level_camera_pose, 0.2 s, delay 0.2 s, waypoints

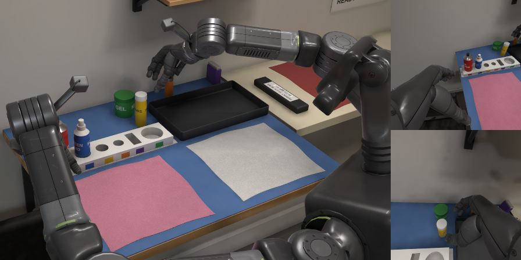R -61 749 1423, -48 87 -11, -23 0 97, 54, tips 15 12 125, 24 81 126, 6 82 126, -10 40 66, -22 39 60. L -225 689 985, 33 89 31, 69 0 -72, 96, tips 15 12 123, 21 -106 124, 4 -106 125, -13 -107 122, -28 -104 102. Base. Camera 880, 3 53 85, 100 -5 0
R485687606452587489477500597054t500500500i500500500m500500500r500500500l500500500 L444672496533589531569500428096t500500500i500500500m500500500r500500500l500500500 B500500500

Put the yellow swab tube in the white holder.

R479698604452587489476500597041t500507500i500493500m501492500
